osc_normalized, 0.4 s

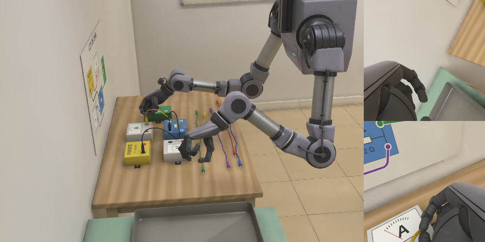R 639 -287 81, 36 53 -77, 70 -70 -15, 0, tips 16 38 109, 21 52 110, 5 44 75, -11 40 67, -27 37 60. L 461 362 205, 21 37 -90, -96 24 -12, 10, tips 15 -29 108, 22 -64 109, 5 -44 74, -11 -40 66, -27 -38 59. Base. Camera 505 1578 918, -1 -91 -42, -100 4 -6

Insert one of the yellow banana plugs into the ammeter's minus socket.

[-0.001, 0.004, -0.096, 0.008, -0.002, 0.000, 1.00, 0.007, 0.056, -0.034, -0.007, -0.056, -0.042, 0.000, 0.000, -0.022, 0.000, 0.004, -0.015, 0.000, 0.000, -0.013, 0.000, 0.000, 0.000, 0.000, 0.000, 0.000, 0.78, 0.000, 0.000, 0.000, 0.000, 0.000, 0.000, 0.000, 0.000, 0.000, 0.000, 0.000, 0.000, 0.000, 0.000, 0.000, 0.000, 0.000, 0.000]
